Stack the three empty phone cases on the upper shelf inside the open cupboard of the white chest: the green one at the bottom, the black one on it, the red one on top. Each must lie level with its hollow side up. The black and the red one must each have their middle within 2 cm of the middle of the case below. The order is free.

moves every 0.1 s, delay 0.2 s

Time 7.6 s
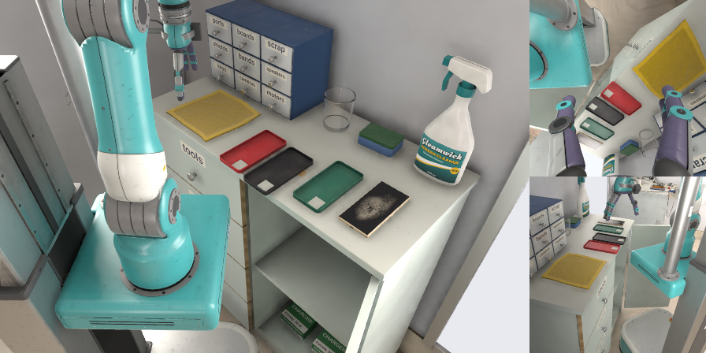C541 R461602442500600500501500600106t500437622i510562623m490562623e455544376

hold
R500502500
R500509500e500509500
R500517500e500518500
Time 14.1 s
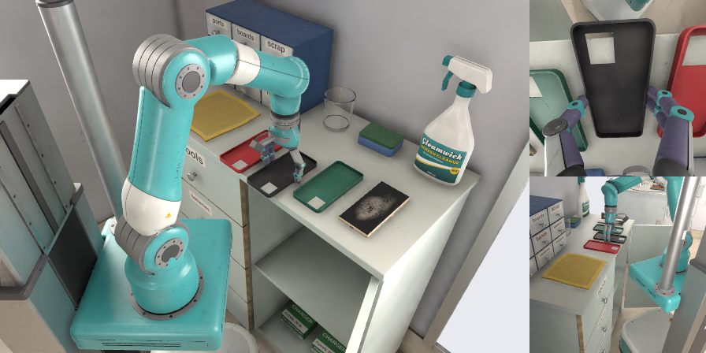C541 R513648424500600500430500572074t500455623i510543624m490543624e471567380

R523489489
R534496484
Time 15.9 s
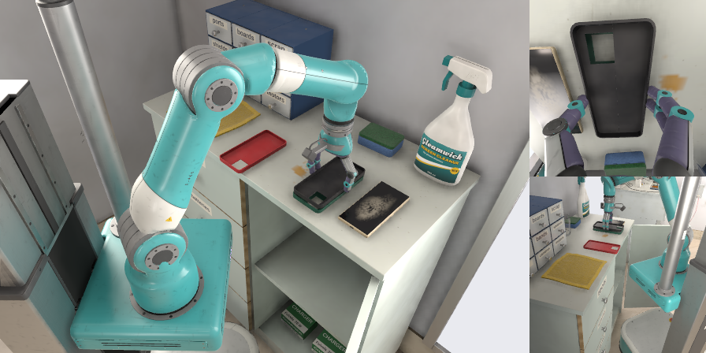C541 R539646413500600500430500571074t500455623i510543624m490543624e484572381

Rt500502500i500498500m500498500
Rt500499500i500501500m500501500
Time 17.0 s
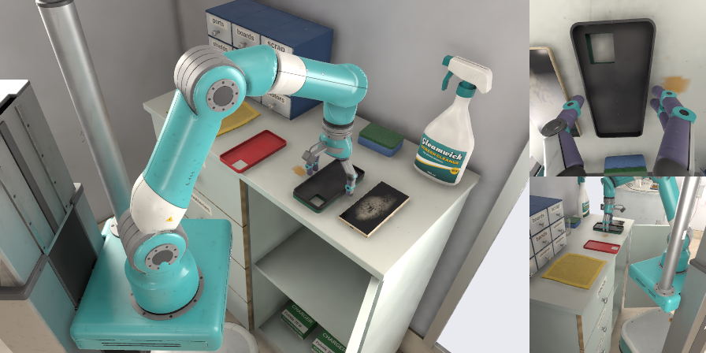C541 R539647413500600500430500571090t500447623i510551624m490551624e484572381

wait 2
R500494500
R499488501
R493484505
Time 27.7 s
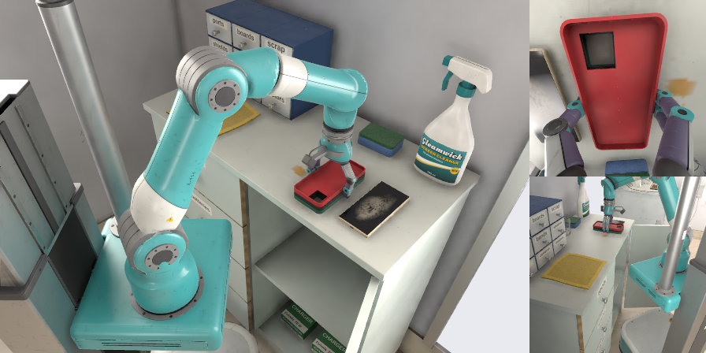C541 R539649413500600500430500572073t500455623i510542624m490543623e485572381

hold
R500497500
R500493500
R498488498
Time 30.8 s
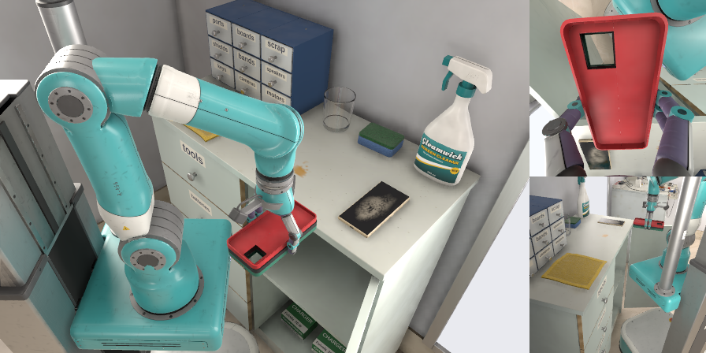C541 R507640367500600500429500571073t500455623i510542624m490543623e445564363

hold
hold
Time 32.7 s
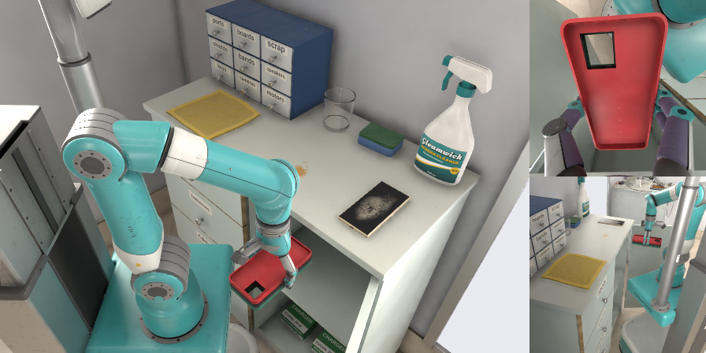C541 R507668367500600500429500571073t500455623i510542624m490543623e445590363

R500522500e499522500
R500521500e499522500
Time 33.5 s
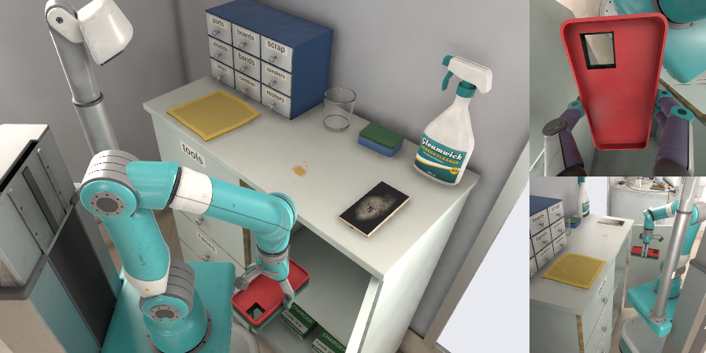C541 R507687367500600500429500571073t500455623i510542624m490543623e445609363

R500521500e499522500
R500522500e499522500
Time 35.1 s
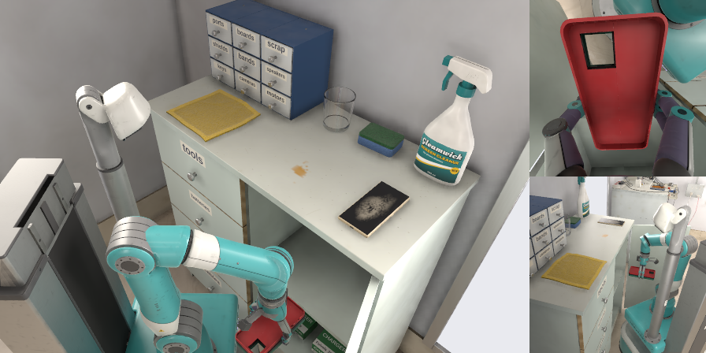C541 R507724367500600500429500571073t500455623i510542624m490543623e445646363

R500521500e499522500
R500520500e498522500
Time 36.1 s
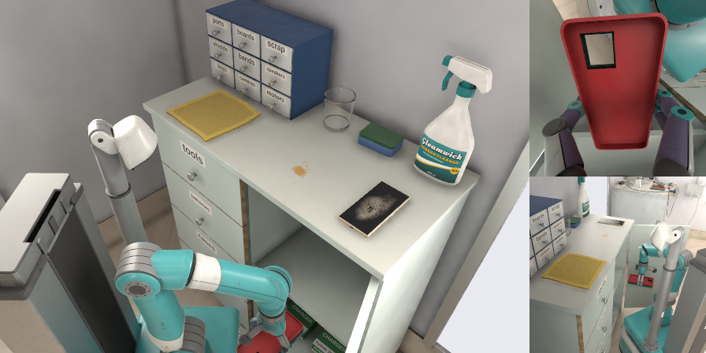C541 R507738367500600500429500571073t500455623i510542624m490543623e444662363

R514502519
R520502527
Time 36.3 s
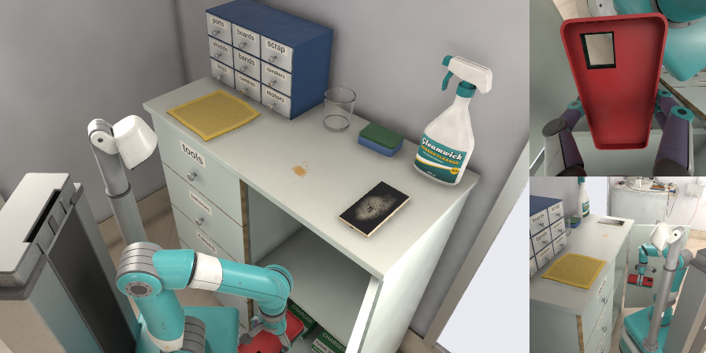C541 R508739369500600500429500571073t500455623i510542624m490543623e446662363

R526503534
R530504537501500499500
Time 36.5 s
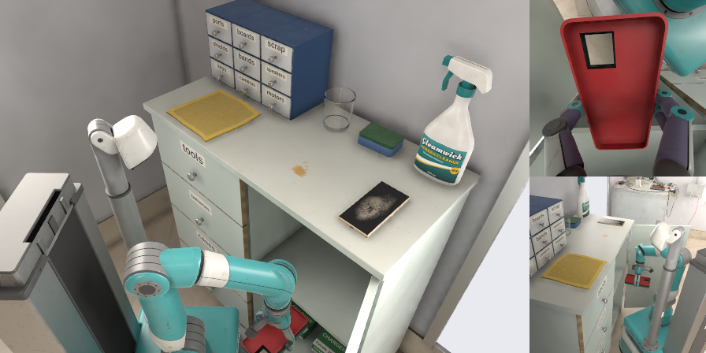C541 R512739374499600499429500571073t500455623i510542624m490543623e451662363

R532505536
R532505534
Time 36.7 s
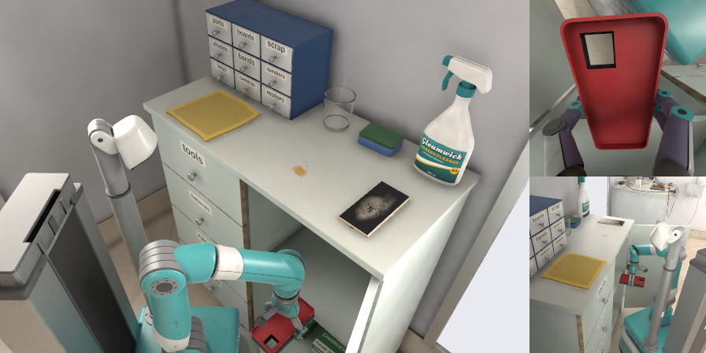C541 R518740382499600499429500571073t500455623i510542624m490543623e459662365

R531506532
R532507531
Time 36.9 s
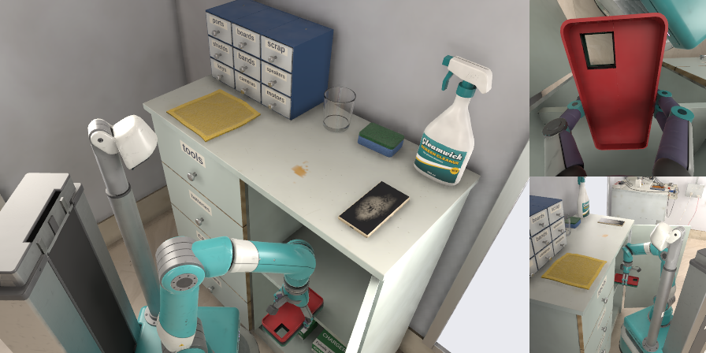C541 R525741390500600500429500571073t500455623i510542624m490543623e467663368

R533507530
R533507530
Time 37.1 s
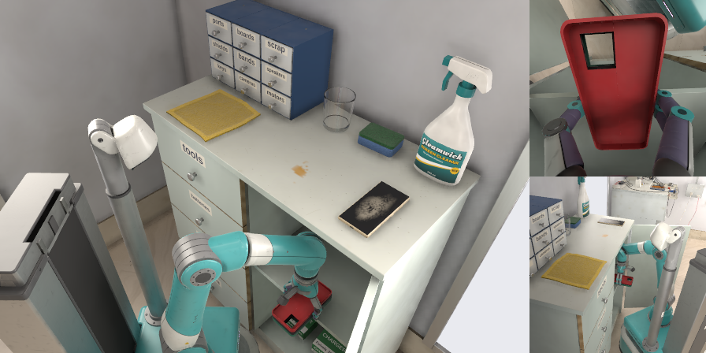C541 R531742396500600500429500571073t500455623i510542624m490543623e474665372

R532506530
R531506529
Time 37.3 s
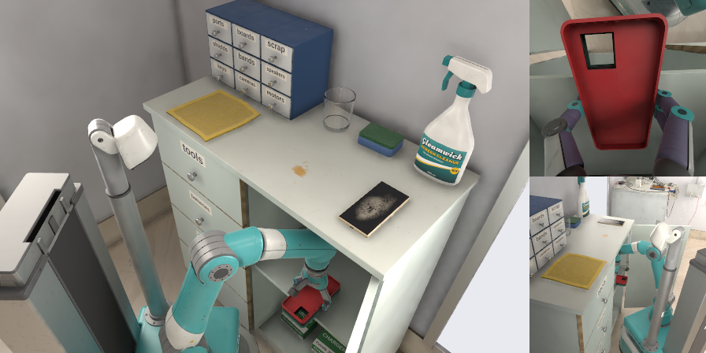C541 R538744403500600500429500571073t500455623i510542624m490543623e481668376

R526505524
R520504518
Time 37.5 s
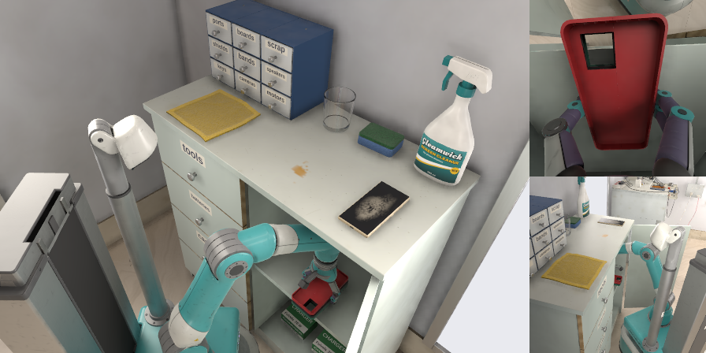C541 R544745409500600500429500571073t500455623i510542624m490543623e488672381

R513503512
R508502508
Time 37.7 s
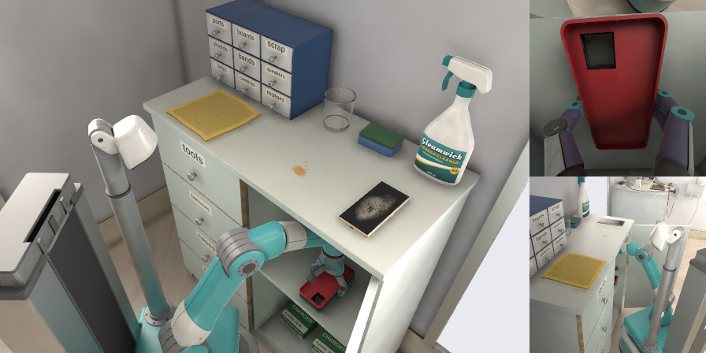C541 R549746414500600500430500571073t500455623i510542624m490543623e492675384

R505500504
R503500502
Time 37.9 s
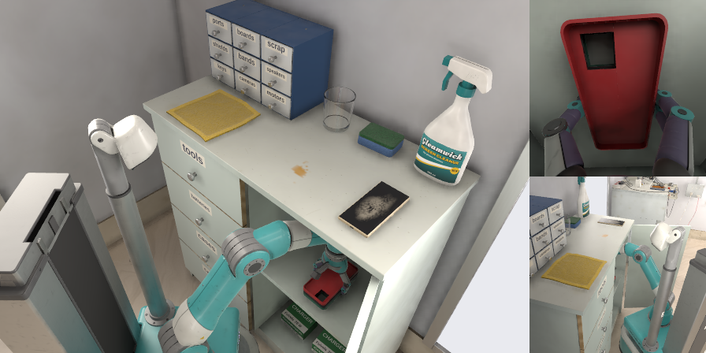C541 R550746415500600500429500571073t500455623i510542624m490543623e494676385

hold
hold
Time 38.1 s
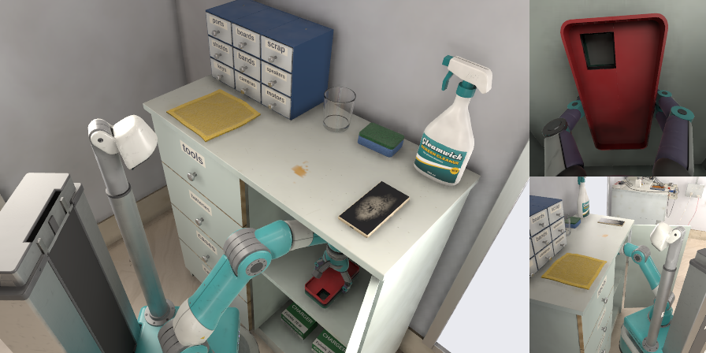C541 R551746416500600500429500571073t500455623i510542624m490543623e494677385

hold
R500500500
R500502500
R500504500
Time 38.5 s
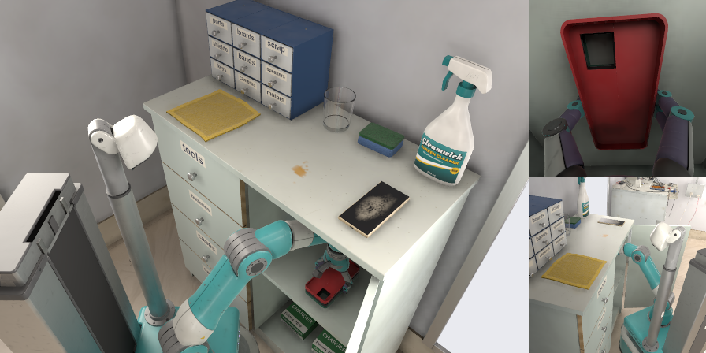C541 R551747416500600500429500571073t500455623i510542624m490543623e494677385

R500505500
R500504500
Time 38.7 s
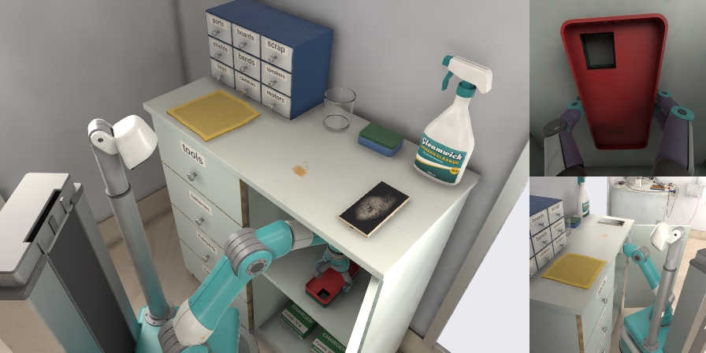C541 R551748416500600500429500571073t500455623i510542624m490543623e494677385

R500504500
R500500500
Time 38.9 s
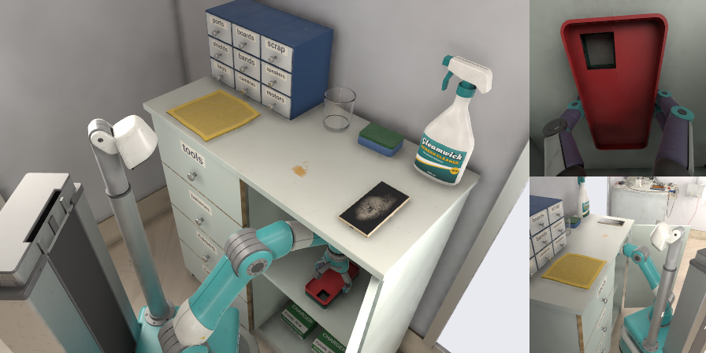C541 R551748416500600500429500571073t500455623i510542623m490543623e494677385

hold
hold
hold
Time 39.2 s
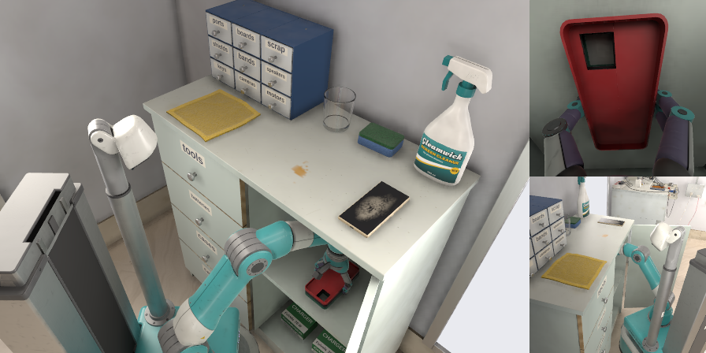C541 R551748416500600500429500571073t500455622i510542623m490542623e494677385

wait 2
Rt500510500i500493500m500493500
Rt500504500i500497500m500497500
Rt500499500i500501500m500501500
Rt500498500i500502500m500502500
Rt500497500i500503500m500503500
Rt500496500i500504500m500504500
Rt500494500i500507500m500507500
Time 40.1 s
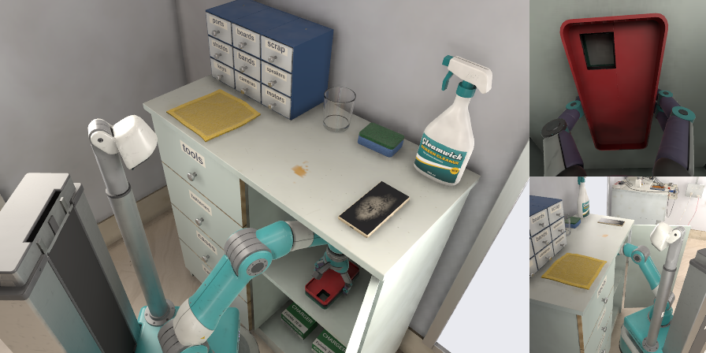C541 R551748416500600500429500571079t500452622i510545623m490545623e494677385

Rt500496500
hold
hold
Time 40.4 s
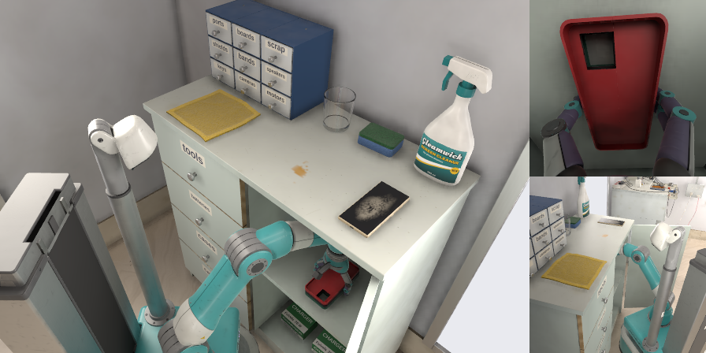C541 R551748416500600500429500571086t500448622i510549623m490549624e494677385

hold
hold
hold
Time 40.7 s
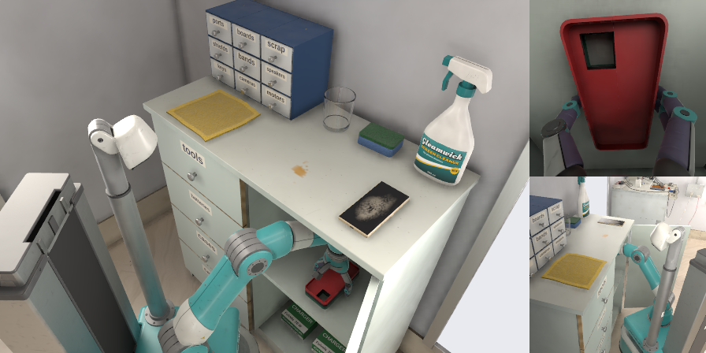C541 R551748416500600500429500571090t500447622i510551623m490551623e494677385

R497499497
R494497494
R487494487
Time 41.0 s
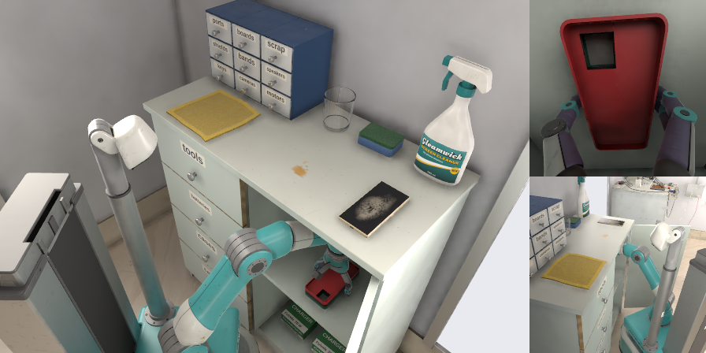C541 R551748416500600500429500571090t500447622i510551623m490551623e494677385

R480491481
R473488474
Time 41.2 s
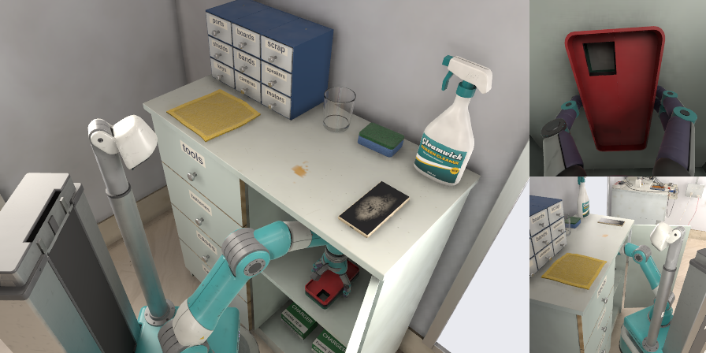C541 R548747413500600500429500571090t500447622i510551623m490551623e492675383

R468486469
R465486467
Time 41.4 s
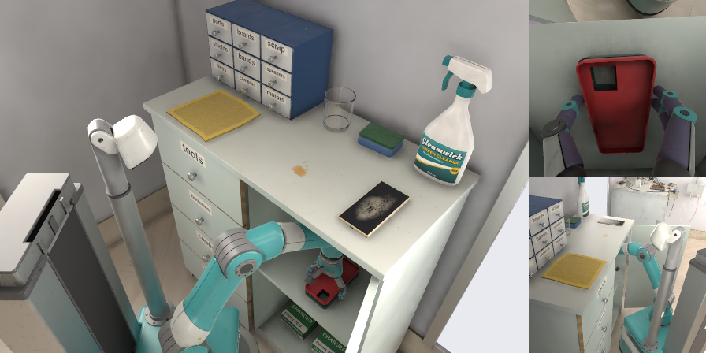C541 R543745408501600501429500571090t500447622i510551623m490551623e486670379

R466486468
R471488473
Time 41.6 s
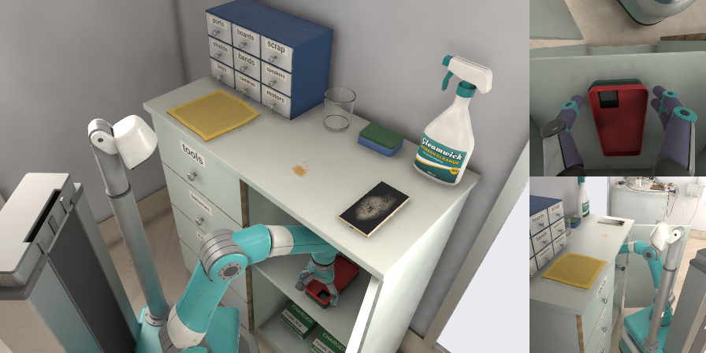C541 R536742401501600501429500571090t500447622i510551623m490551623e478666374

R478490478
R485493485
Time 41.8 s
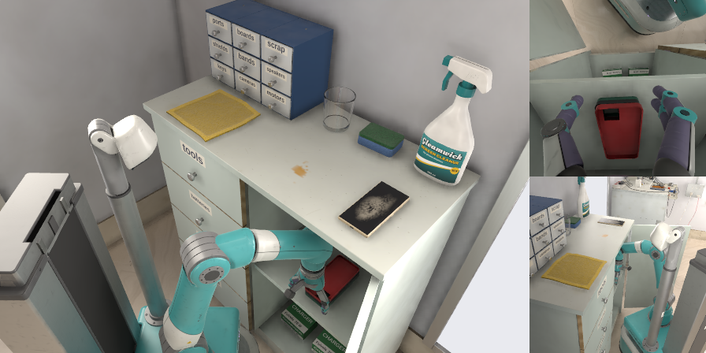C541 R530739395501600501429500571090t500447622i510551623m490551623e471664370

R490496491
R495498495
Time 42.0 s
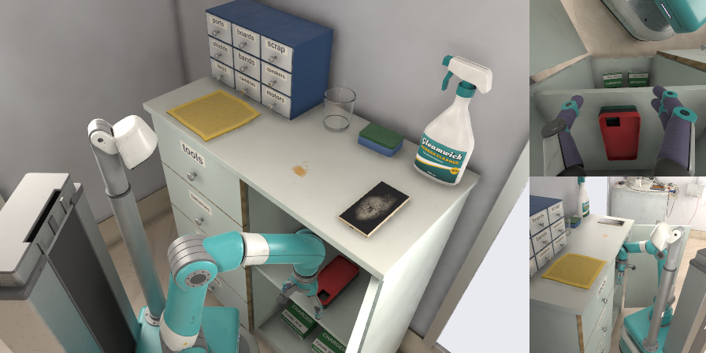C541 R526737391501600501429500571090t500447622i510551623m490551623e467663368

R497499497
hold
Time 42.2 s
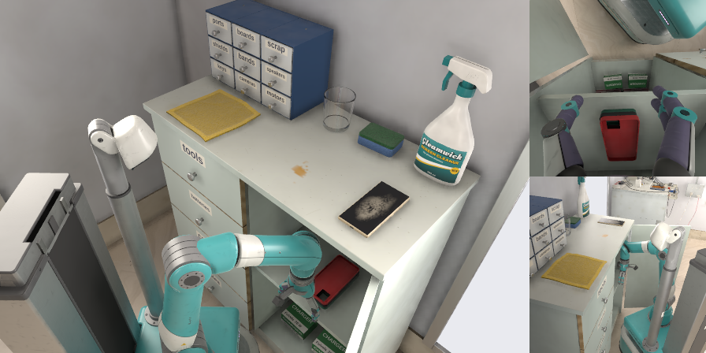C541 R525737390500600501429500571090t500447622i510551623m490551623e465662368

hold
hold
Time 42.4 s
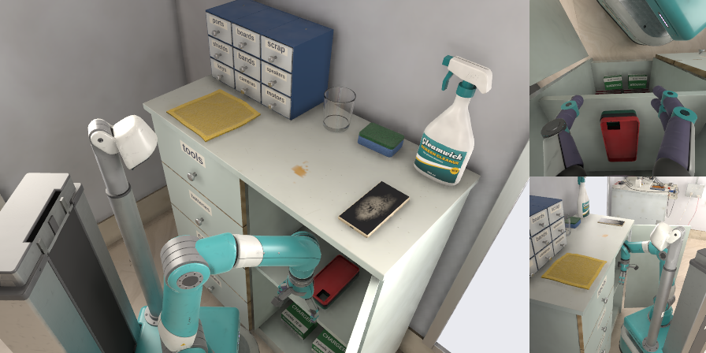C541 R525737389500600500429500571090t500447622i510551623m490551623e465662368

hold
hold
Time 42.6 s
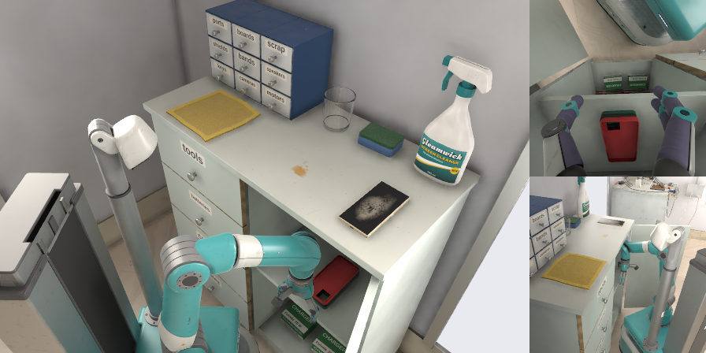C541 R525737390500600500429500571090t500447622i510551623m490551623e465662368

hold
hold
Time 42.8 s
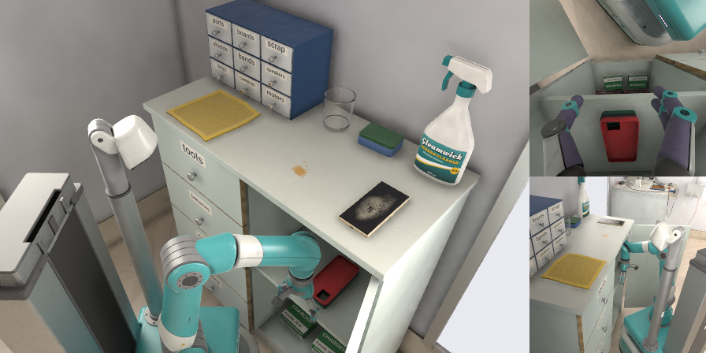C541 R525737390500600500429500571090t500447622i510551623m490551623e465662368

hold
hold
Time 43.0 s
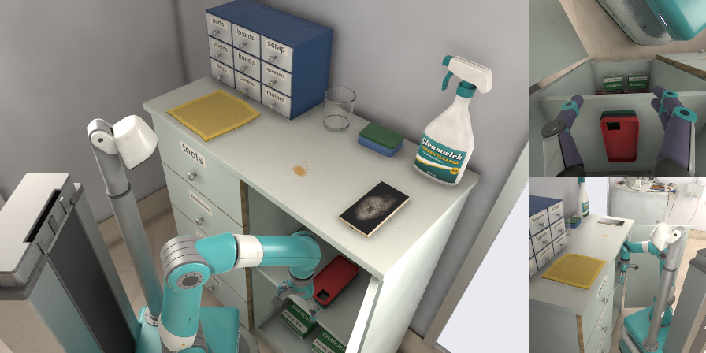C541 R525737390500600500429500571090t500447622i510551623m490551623e465662368

hold
hold
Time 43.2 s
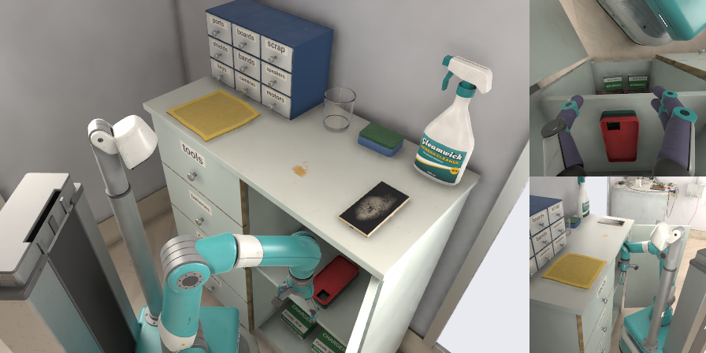C541 R525737390500600500429500571090t500447622i510551623m490551623e465662368

done
